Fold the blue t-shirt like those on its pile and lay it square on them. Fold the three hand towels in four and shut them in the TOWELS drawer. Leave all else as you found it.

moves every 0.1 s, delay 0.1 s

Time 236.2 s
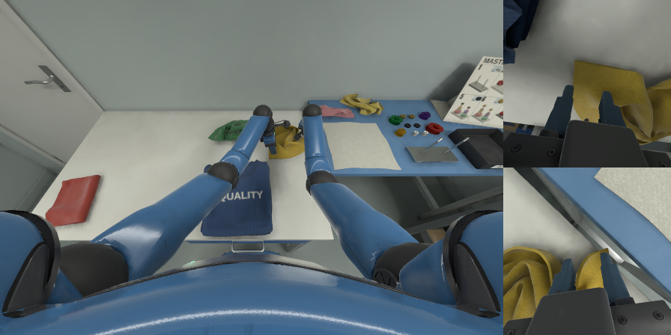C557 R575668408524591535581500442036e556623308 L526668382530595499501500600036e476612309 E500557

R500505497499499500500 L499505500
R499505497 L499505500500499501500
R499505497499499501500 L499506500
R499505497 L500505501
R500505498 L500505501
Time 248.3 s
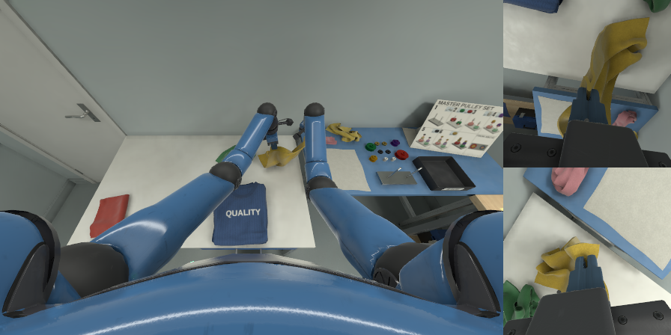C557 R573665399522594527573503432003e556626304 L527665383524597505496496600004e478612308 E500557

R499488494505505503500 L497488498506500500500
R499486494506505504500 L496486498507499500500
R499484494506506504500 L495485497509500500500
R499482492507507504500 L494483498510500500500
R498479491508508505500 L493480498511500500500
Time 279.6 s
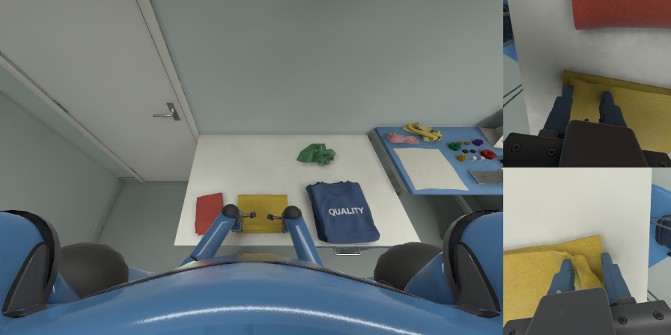C557 R543733301503600501501501400038e556651226 L484734302514599500500500600038e442652234 E500557

R500489500500499501500 L500485500500501501500
R500490499 L500484501500501502500
R500489500 L500484502500501502500
R500488500500499501500 L501485502500502502500
R500487500 L501485502501505502500
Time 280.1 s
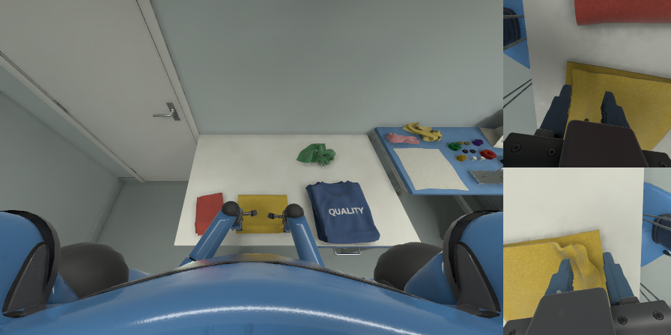C557 R543728301502600500503500400042e556650224 L484725302511599500502500600042e441652233 E500557

R500487500500498501500 L502485503502508502500
R500488500500495501500 L503486505502510502500
R500488500501492501500 L505485507503511502500
R500488500502490500500 L507484509503512503500
R501488500502489500500 L509484511503512503500
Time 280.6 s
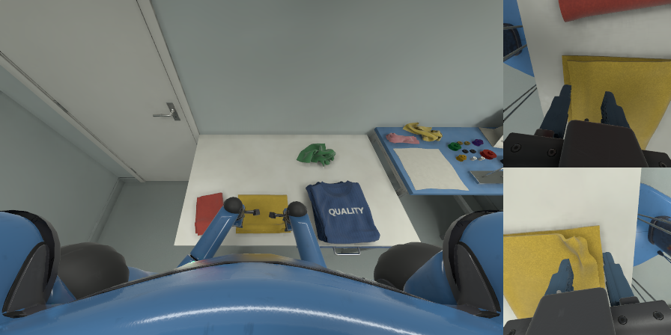C557 R543721301500600501511501401042e556650222 L485717304507600502517497598042e441652234 E500557

R501488500502488500500 L511484513503513503500
R501488501502488500500 L513485515504514503500
R501488500502487500500 L516486517504515503500
R501488499502486501500 L517486517504516503500
R501488500502486501500 L518486518504516504500
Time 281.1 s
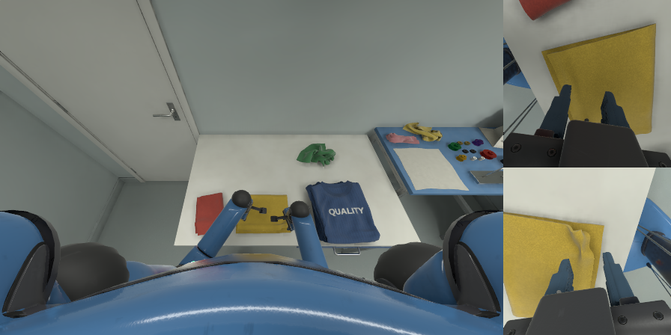C557 R544714301499600505533505406042e556649219 L492709312503600508542492590042e446652241 E500557

R502488500502486500500 L519488518504516504500
R502489500503485500500 L520489517503516504500
R501489500503485500500 L520489516502516504500
R501489500503485500500 L521490515502515505500
R502489500503484500500 L522491514502514505500
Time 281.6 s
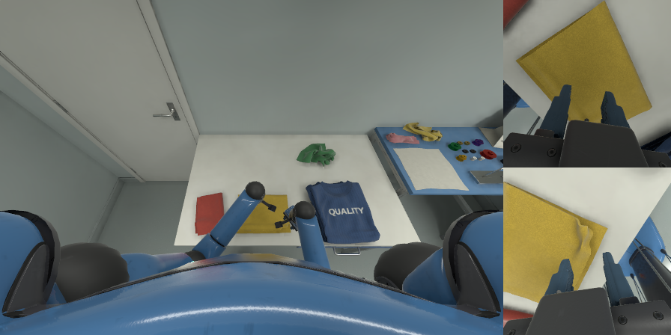C557 R544708301496600509558510419042e556648216 L502702322498599514568491572042e454651251 E500557

R502488501503483500500 L523491514501514505500
R501489501503483499500 L523491513501514505500
R501490500504484498500 L524491513501513505500
R501490500504484499500 L525492513501513504500
R502491500503484499500 L524492512501513504500
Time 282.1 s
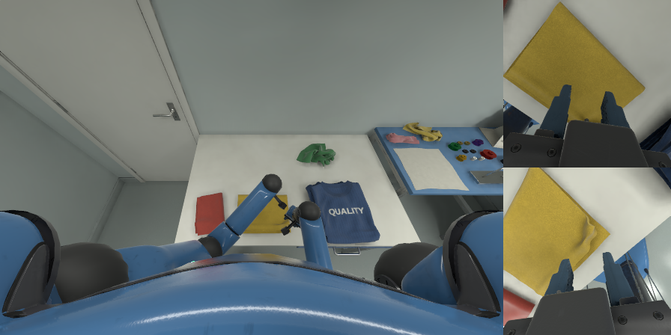C557 R545702301494599514580513442042e555647213 L515698329492598517586498552042e465647261 E500557

R501491501503485499500 L524493511501512504500
R501492501503486499500 L523494511501511504500
R500492501503487498500 L524495509502510504500
R500492501503488498500 L523496508502508505500
R500493501503488497500 L522497507502507505500
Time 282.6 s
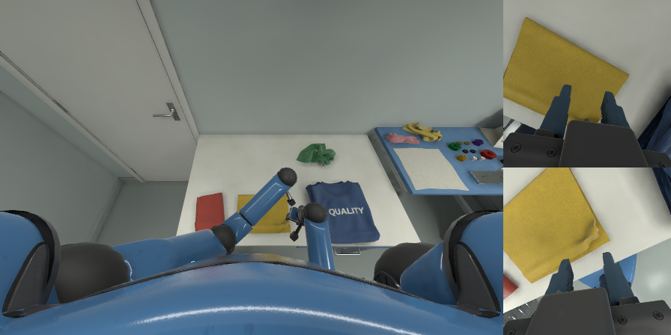C557 R546697301490598518593516467042e553647211 L527694336491598520596503529042e475642269 E500557

R501495500502489497500 L519497507502507505500
R501495500501490498500 L517498507502507504500
R500495501502491499500 L516499506501506503500
R500495502502492499500 L515499505502505503500
R500496501501493499500 L514499504502504503500
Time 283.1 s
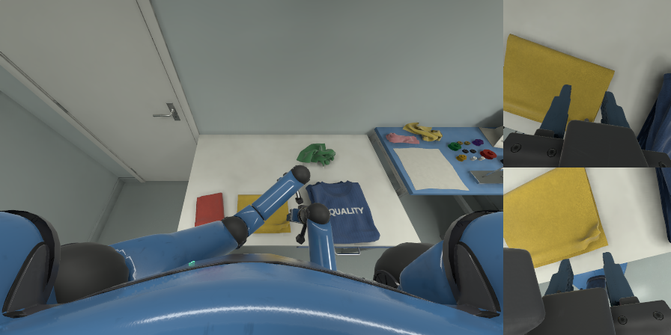C557 R546694301488597521598515487042e552646209 L538693340488597523599509515042e484636274 E500557

R500497500501494498500 L512499504501504502500
R501497500501494499500 L511499504501504502500
R501497500501495499500 L510499504501504502500
R500498500501495499500 L510499503501504501500
R500498500501496500500 L509499503501503501500
